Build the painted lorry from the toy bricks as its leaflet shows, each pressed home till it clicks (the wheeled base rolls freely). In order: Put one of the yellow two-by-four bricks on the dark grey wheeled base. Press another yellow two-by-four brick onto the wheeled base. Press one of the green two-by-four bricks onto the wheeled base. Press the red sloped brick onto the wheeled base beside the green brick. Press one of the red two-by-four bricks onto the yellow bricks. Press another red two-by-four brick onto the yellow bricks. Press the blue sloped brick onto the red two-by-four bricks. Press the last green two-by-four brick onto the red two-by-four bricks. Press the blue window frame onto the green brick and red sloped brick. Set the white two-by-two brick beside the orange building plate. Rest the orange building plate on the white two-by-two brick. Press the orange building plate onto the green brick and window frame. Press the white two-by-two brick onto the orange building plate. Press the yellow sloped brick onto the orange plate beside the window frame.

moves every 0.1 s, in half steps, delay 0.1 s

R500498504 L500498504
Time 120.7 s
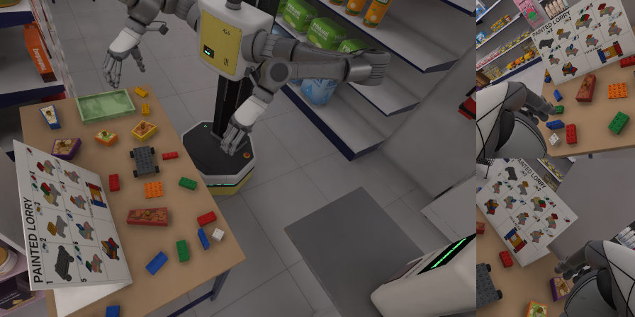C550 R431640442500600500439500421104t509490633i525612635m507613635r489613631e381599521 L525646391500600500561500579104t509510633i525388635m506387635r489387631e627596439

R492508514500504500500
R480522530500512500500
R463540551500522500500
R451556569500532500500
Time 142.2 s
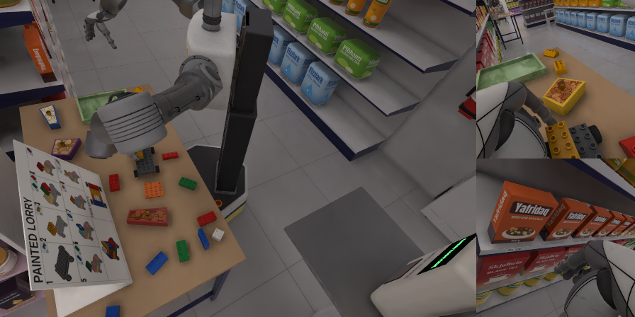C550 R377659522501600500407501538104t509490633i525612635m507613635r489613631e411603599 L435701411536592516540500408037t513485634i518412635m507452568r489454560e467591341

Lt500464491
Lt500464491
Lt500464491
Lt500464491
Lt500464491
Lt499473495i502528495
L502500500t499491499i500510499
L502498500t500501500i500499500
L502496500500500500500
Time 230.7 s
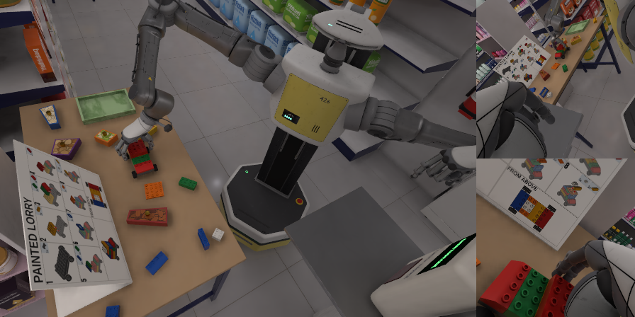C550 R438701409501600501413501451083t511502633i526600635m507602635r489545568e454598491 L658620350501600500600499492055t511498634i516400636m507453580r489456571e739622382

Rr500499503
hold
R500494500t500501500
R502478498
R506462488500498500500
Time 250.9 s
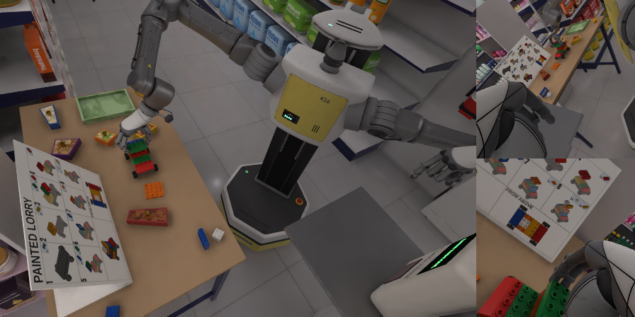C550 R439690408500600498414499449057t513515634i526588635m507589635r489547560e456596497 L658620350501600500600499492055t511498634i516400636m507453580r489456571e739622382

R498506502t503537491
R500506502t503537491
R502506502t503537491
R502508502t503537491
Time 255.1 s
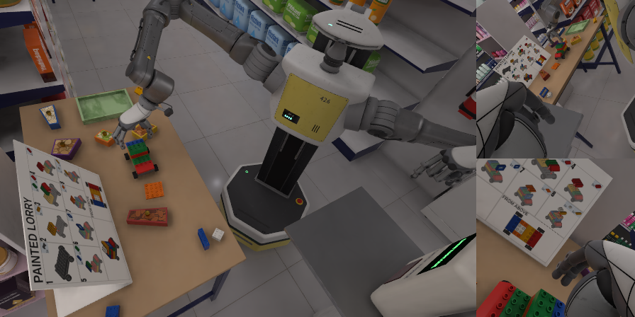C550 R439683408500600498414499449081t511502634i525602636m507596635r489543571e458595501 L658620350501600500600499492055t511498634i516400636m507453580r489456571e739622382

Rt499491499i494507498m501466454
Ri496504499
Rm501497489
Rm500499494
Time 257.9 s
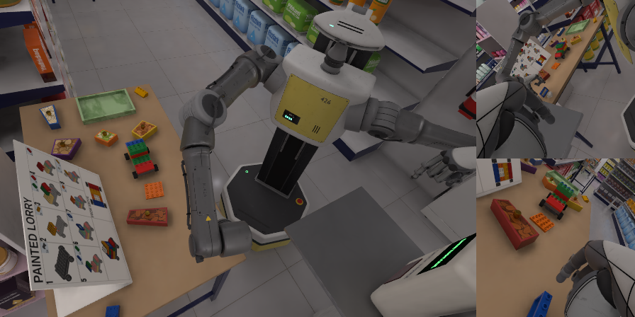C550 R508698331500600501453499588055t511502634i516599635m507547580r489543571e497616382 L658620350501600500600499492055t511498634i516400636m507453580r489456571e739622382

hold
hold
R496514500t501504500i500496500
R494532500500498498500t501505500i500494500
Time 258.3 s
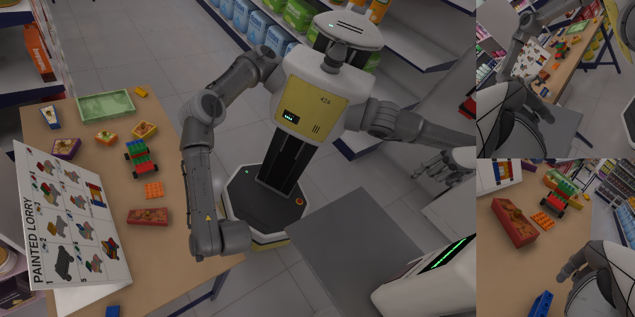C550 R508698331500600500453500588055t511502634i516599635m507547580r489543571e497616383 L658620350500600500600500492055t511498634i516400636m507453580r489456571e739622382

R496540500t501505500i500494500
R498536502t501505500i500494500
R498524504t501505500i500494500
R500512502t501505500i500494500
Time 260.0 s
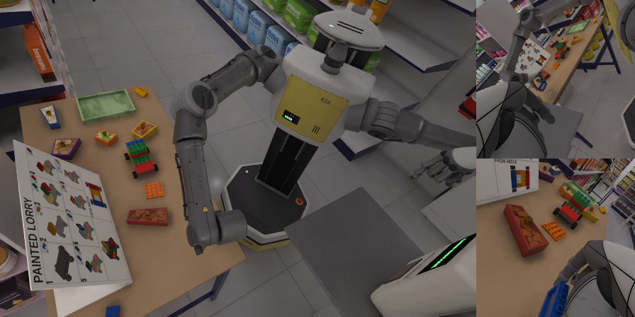C550 R501699338500600500436500577038t512513634i517586635m507547571r489544563e489611388 L658620350500600500600500492055t511498634i516400636m507453580r489456571e739622382

R431482575502448500500t501523497m500501498
R429482575502448500500t501524497m500501498r500502499e441448577
R425482577502448500500t501524497e441446589
R423482579500448500500t501524497
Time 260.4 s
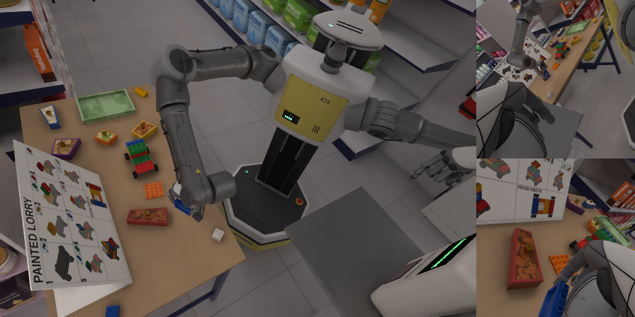C550 R485694354500600500411500545038t512513634i517586635m507548568r489546561e474598405 L658620350500600500600500492055t511498634i516400636m507453580r489456571e739622382

R421480581500448500500t501524497
R421480581502450500500t501524497
R421480581500450500500t501524497
R423482581500448500500t501524497
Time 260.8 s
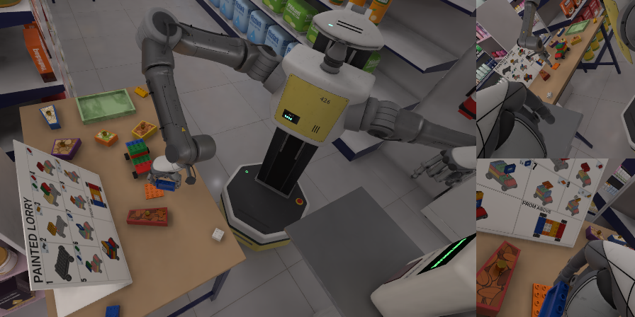C550 R468690371501600500400501507038t512513634i517586635m507548567r489547560e460589431 L658620350500600500600500492055t511498634i516400636m507453580r489456571e739622382

R425482581500448502500t501524496e472488654
R427486581500450502500t501524496e484498658
R433494575500454500500t501524497e494512648
R443504565500460500500t501523497e500526630
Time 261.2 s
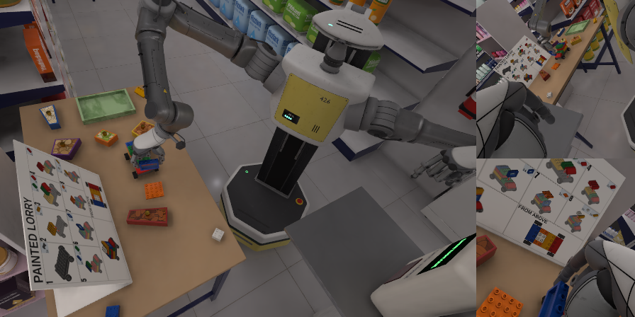C550 R452687389500600500406500467038t512513634i517586635m507548567r489547560e454587466 L658620350500600500600500492055t511498634i516400636m507453580r489456571e739622382

R463512545498472500500t501523497e501528584
R480516524498486500500t501523497e501520540
R492510508500494500500t501524497
Rt501524497
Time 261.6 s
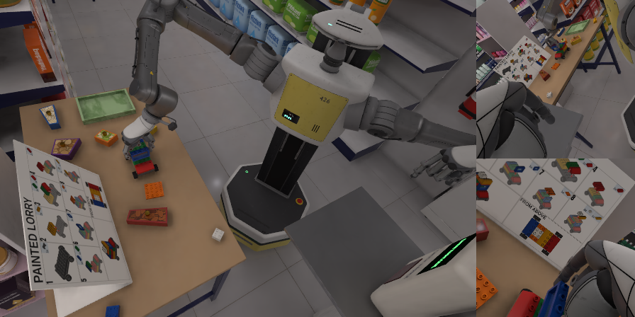C550 R443689399500600500415500447038t512513634i517586635m507548567r489547560e454592485 L657620350501600500600499492055t511498634i516400636m507453580r489456571e739622382

Rt501524497
Rt501524496
Rt501524496
Rt501524497
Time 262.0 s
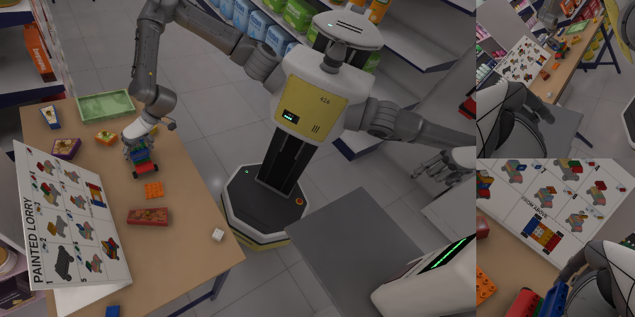C550 R443690399500600500416501446038t512513634i517586635m507548567r489547560e454592486 L658620350501600500600499492055t511498634i516400636m507453580r489456571e739622382

R502500502500502500500t501523497
R504502504500504500500t501523497
R506506504500504500500t501523497
R504512502t501524497
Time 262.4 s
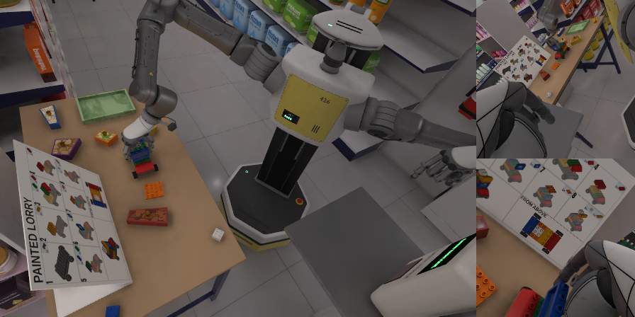C550 R443690399500600500415501447038t512513634i517586635m507548567r489547560e454592485 L658620350501600500600499492055t511498634i516400636m507453580r489456571e739622382

R502516502t501524497
R500512502t501524497
R500508500t501524496
R502506500t501524496
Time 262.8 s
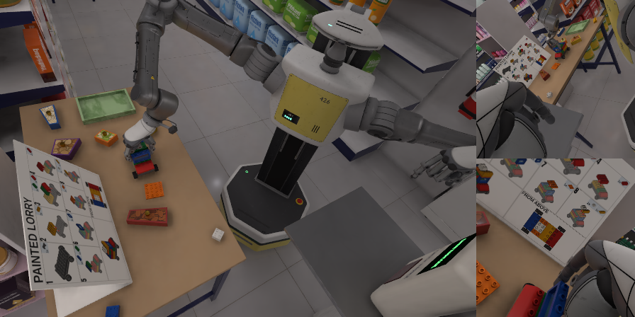C550 R443693399501600500414501448038t512513634i517586635m507548567r489547560e453593484 L658620350501600500600499492055t511498634i516400636m507453580r489456571e739622382

R502508502t501524497
R500510502t501523497
R500512504t501523497
R498514504t501524496
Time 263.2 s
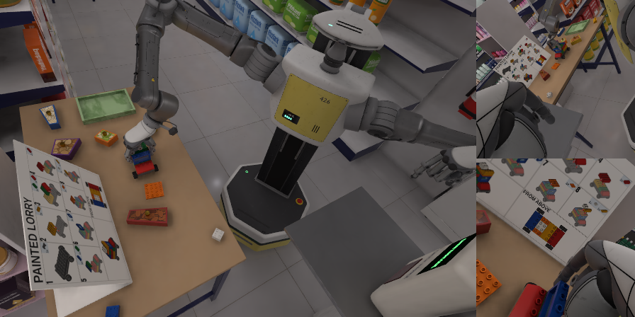C550 R443694399500600500414500448038t512513634i517586635m507548567r489547560e453594482 L658620350500600500600500492055t511498634i516400636m507453580r489456571e739622382

R498514504t501523496
R500512504t501524496
R500514504t501524497
Rt502524497
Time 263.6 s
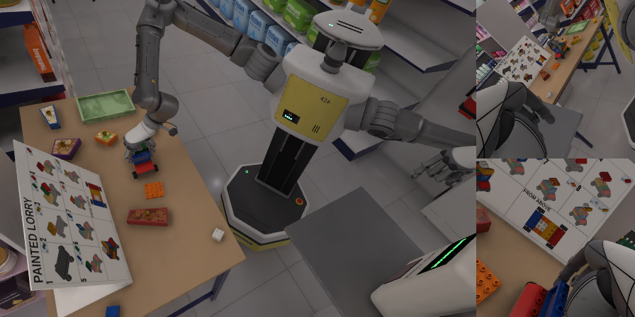C550 R443695399500600500414500448039t512512634i517586635m507548567r489547560e453594482 L658620350500600500600500492055t511498634i516400636m507453580r489456571e739622382

Rt501524497
Rt502524497
Rt502524497
R500510504t501512499i501489499
R500504504t500501500i500499500
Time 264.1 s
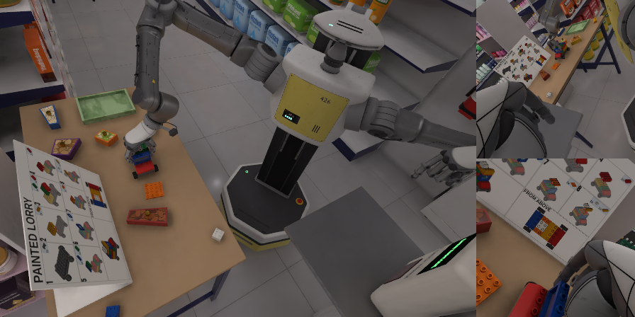C550 R443695399500600500415500448039t512512634i517586635m507548567r489547560e453594482 L658620350500600500600500492055t511498634i516400636m507453580r489456571e739622382

R500502504t500499500i500501500
hold
R500500504t500499500
Ri500501500
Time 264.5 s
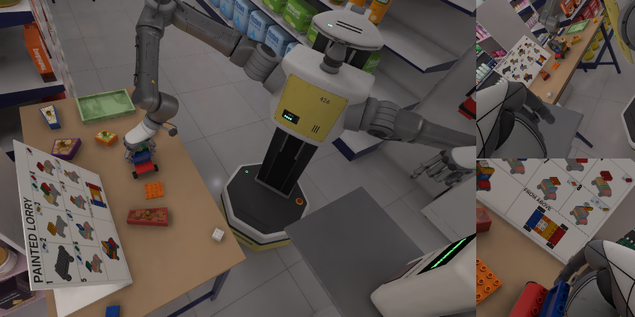C550 R443696399500600500414501448042t512510634i517588635m507548567r489547560e453594482 L657620350501600500600499492055t511498634i516400636m507453580r489456571e739622382

Rt499496500i500505500m500500501
Rt499492500i500511500m500499506r500498505
Rt499492500i500511500m500498508r500497507
Rt499496500i499506500m500498508r500497507
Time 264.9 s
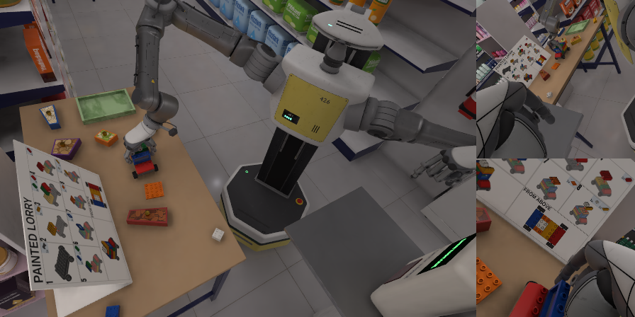C550 R443696399500600500414501448048t511506634i517594635m507548569r489546562e453594482 L658620350501600500600499492055t511498634i516400636m507453580r489456571e739622382

Rm500500506r500499506
R500494502t501503500i500496500m500501505r500500504
R502486500t501507500i500493500
R510476496t501509500i500490500r500500501
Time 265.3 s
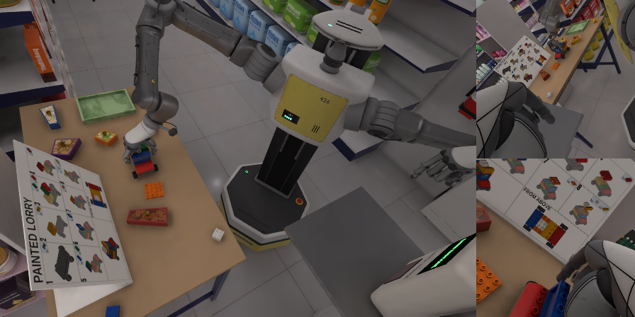C550 R443695399501600500414501448054t511503634i516599635m507547579r489543570e453594482 L658620350501600500600499492055t511498634i516400636m507453580r489456571e739622382

R524472488500496500500t502511500i500490500
R542474473500492500500t502511500i500489500
R565486453500486500500t500505500i500494500e497484444
R585498439500482500500t501518498i502481498m500500497r500500498e497484414
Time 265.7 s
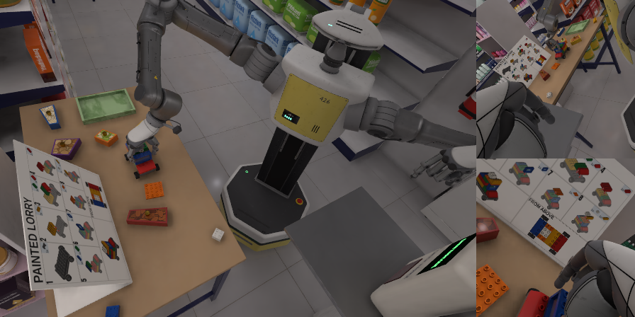C550 R448690396500600500416500446035t513515634i516586635m507547580r489543571e453592481 L658620350501600500600499492055t511498634i516400636m507453580r489456571e739622382

R593510431500480500500t499496500i500499500m500500499r500500499e496494398
R597514429500478500500t500497500i500502500m500500501r500500501e502498388
R595514427500478500500t499495501i499507501e510500384
R593508423498478500500r500500501e518502388
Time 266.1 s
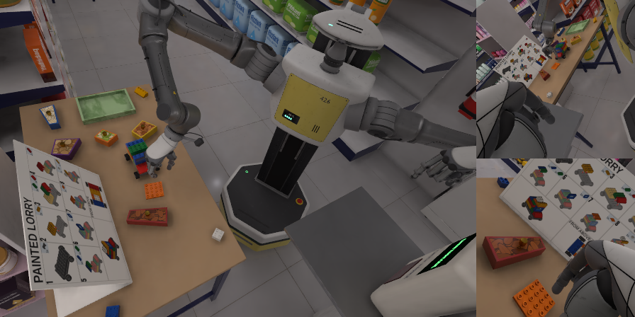C550 R468692380500600501425501434029t513518634i517580635m507547579r489543570e453590459 L658620350501600500600499492055t511498634i516400636m507453580r489456571e739622382

R591504421498478500500e524504392
R591502421498478498500t500501500e530506396
R591502421498478498500
R589502421498478500500
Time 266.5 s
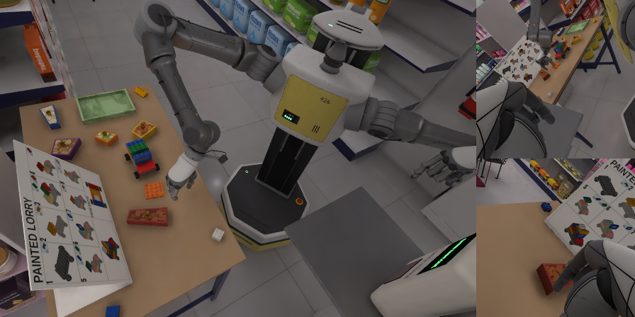C550 R489693362500600501437500422029t513519634i516582636m507547580r489543571e458591435 L658620350501600500600499492055t511498634i516400636m507453580r489456571e739622382

R591504423498478500500
R591508427498478498500e549514413
R581514435498478498500
R565520447498482500500
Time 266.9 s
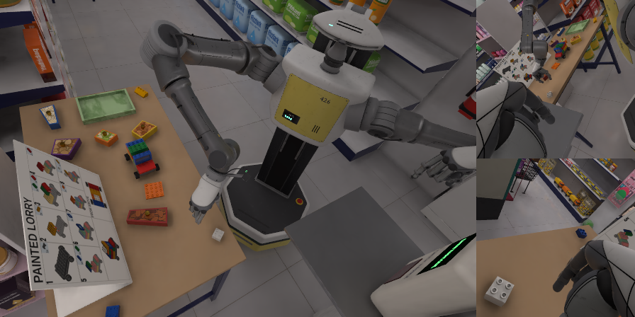C550 R509695345500600501451500413029t513520634i516582636m507547580r489543571e469593414 L658620350501600500600499492055t511498634i516400636m507453580r489456571e739622382

R542524467498490500500
R520522486498494498500
hold
R498502502
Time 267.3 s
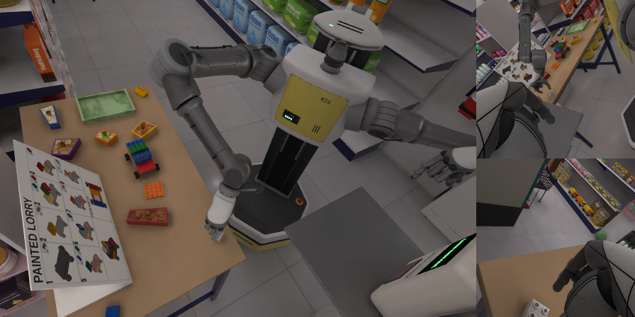C550 R520700336500600501460500408029t513520634i516582636m507547580r489543571e475598404 L658620350501600500600499492055t511498634i516400636m507453580r489456571e739622382

hold
hold
hold
hold
